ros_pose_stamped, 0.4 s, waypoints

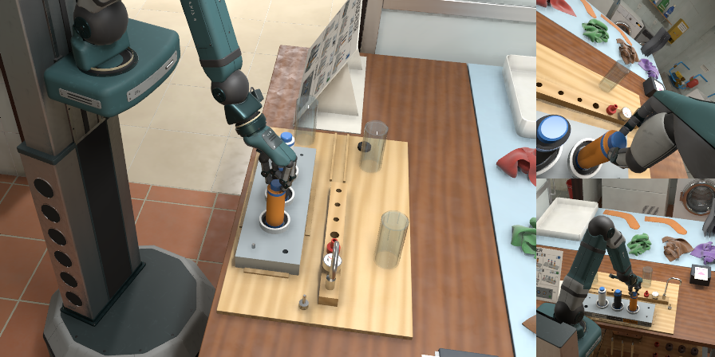R 520 -59 173, 0 0 -100, 99 -16 0, 13, tips 16 26 124, 15 63 126, 6 45 62. Base. Camera 923 -1009 1096, -31 68 -66, 90 43 3
pose: {position: {x: 0.5195, y: -0.0590, z: 0.1730}, orientation: {x: -0.760, y: -0.649, z: 0.002, w: 0.001}}
gripper: {position: 0.0131}
thumb: {thumb_x: 0.0159, thumb_y: 0.0258, thumb_z: 0.1241}
index: {index_x: 0.0151, index_y: 0.0631, index_z: 0.1257}
middle: {middle_x: 0.0063, middle_y: 0.0448, middle_z: 0.0624}
base: {forward: 0.0000, left: 0.0000, turn_left: 0.000}

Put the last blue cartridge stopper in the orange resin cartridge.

pose: {position: {x: 0.5196, y: -0.0590, z: 0.1762}, orientation: {x: -0.761, y: -0.649, z: 0.001, w: 0.000}}
gripper: {position: 0.0168}
thumb: {thumb_x: 0.0159, thumb_y: 0.0224, thumb_z: 0.1241}
index: {index_x: 0.0153, index_y: 0.0665, index_z: 0.1257}
middle: {middle_x: 0.0063, middle_y: 0.0449, middle_z: 0.0625}
base: {forward: 0.0000, left: 0.0000, turn_left: 0.001}
